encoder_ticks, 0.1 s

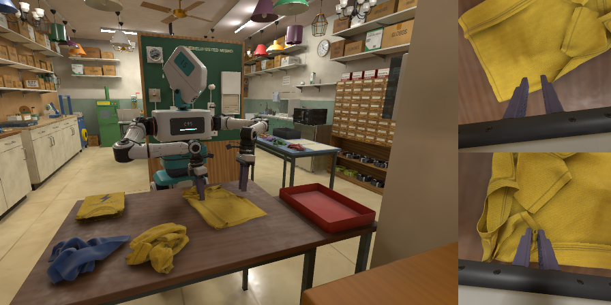R joints 76 25 -86 106 -103 86 -11, 411 -38 823, 2 10 -99, 100 0 2, 13. L joints 91 31 -92 85 92 -80 -50, 539 121 885, 8 -13 -99, -97 22 -11, 26. Torso joints 317. Base. Camera 1383 -437 1306, -84 48 -24, 50 87 0
2916,2337,1073,3249,881,3023,1925,13,3084,2404,1004,3015,3095,1137,1481,26,317,0,0,2048

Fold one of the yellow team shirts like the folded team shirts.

2917,2337,1074,3249,881,3024,1929,8,3083,2430,1011,3036,3117,1116,1455,27,317,0,0,2048
